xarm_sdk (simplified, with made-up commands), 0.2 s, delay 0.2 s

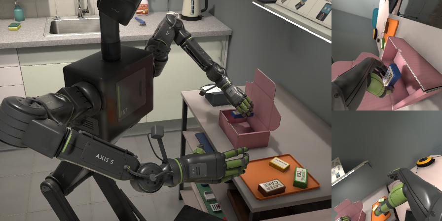R 494 -154 369, -2 97 -23, 98 7 21, 96, tips 15 -12 123, 21 106 124, 4 106 125, -13 107 122, -28 104 102. L 327 533 97, 47 41 -78, -71 71 -5, 37, tips 15 -20 125, 21 -71 126, 4 -72 125, -12 -66 122, -28 -68 110. Base. Camera 753 -865 897, -45 75 -49, 85 52 2
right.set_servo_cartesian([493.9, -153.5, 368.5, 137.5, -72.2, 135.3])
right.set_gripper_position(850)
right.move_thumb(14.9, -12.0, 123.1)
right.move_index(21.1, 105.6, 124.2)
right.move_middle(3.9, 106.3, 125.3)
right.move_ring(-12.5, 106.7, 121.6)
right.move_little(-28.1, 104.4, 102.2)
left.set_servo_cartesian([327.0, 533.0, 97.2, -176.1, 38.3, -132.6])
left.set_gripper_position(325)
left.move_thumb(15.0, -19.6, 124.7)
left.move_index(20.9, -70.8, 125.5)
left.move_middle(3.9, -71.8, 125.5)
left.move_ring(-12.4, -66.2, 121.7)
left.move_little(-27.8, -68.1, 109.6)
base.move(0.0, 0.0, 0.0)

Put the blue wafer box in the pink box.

right.set_servo_cartesian([494.0, -153.1, 368.5, 137.4, -72.2, 135.4])
left.set_servo_cartesian([331.3, 537.2, 41.1, -176.0, 38.2, -132.0])
left.set_gripper_position(192)
left.move_thumb(16.0, -27.6, 122.7)
left.move_index(20.8, -66.8, 125.2)
left.move_middle(4.0, -69.3, 124.5)
left.move_ring(-12.4, -66.3, 121.8)
left.move_little(-27.6, -68.8, 109.5)
